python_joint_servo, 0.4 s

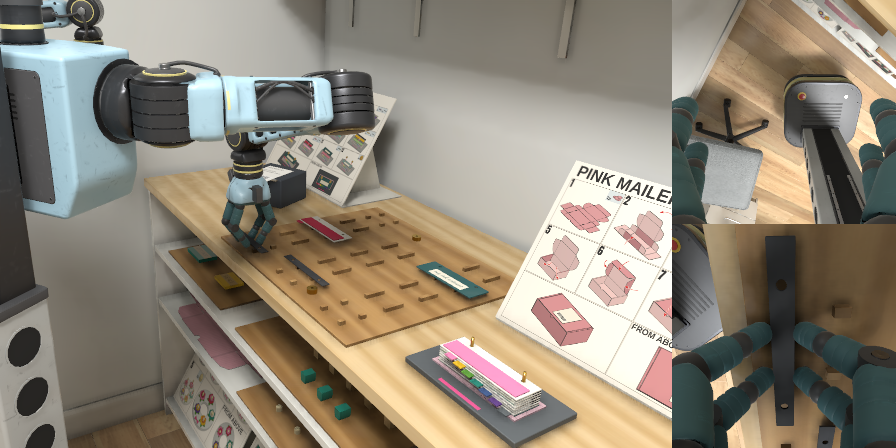R joints 91 48 -112 115 82 -71 104, 405 -167 30, -1 -1 -100, 82 -57 0, 13, tips 19 -15 130, 19 14 130, -19 14 130, -19 -15 131. L joints 108 60 -93 116 -76 98 -33, 416 223 237, 0 0 -100, 0 -100 0, 112, tips 19 66 131, 19 -66 131, -19 -66 131, -19 66 131. Torso joints 673. Base. Camera -647 -794 538, 86 35 -36, 39 -92 4
right.servo_j([1.590, 0.837, -1.948, 2.012, 1.424, -1.245, 1.809])
right.gripper.move(0.013)
right.move_thumb(0.019, -0.015, 0.130)
right.move_index(0.019, 0.014, 0.130)
right.move_middle(-0.019, 0.014, 0.130)
right.move_ring(-0.019, -0.015, 0.131)
left.servo_j([1.893, 1.043, -1.621, 2.018, -1.325, 1.705, -0.582])
left.gripper.move(0.112)
left.move_thumb(0.019, 0.066, 0.131)
left.move_index(0.019, -0.066, 0.131)
left.move_middle(-0.019, -0.066, 0.131)
left.move_ring(-0.019, 0.066, 0.131)
torso.move(0.673)
base.move(0.000, 0.000, 0.000)

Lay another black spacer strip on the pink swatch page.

right.servo_j([1.772, 1.048, -1.878, 2.129, 1.586, -1.413, 1.676])
right.gripper.move(0.000)
right.move_thumb(0.019, -0.014, 0.130)
right.move_index(0.019, 0.012, 0.129)
right.move_middle(-0.019, 0.011, 0.129)
right.move_ring(-0.019, -0.011, 0.129)
left.servo_j([1.889, 1.044, -1.622, 2.021, -1.328, 1.702, -0.581])
torso.move(0.674)
